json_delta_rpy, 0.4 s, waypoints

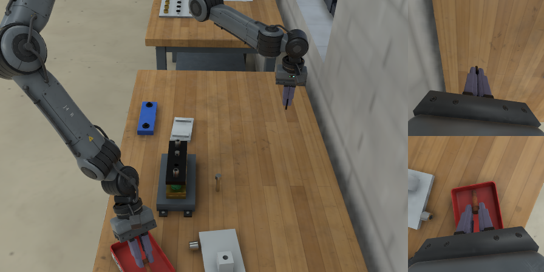R 438 -424 46, 47 -12 -87, -25 -97 0, 17. L 360 281 142, 0 0 -100, -80 -60 0, 5. Base. Camera 991 -834 963, -53 59 -62, 73 68 2

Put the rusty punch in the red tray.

{"right": {"position": {"x": -10.2, "y": 3.1, "z": -22.4}, "rotation": {"roll": 0.3, "pitch": 0.4, "yaw": 0.0}, "grip": 0.32}, "left": {"position": {"x": 0.0, "y": 0.2, "z": 0.3}, "grip": 0.00}}
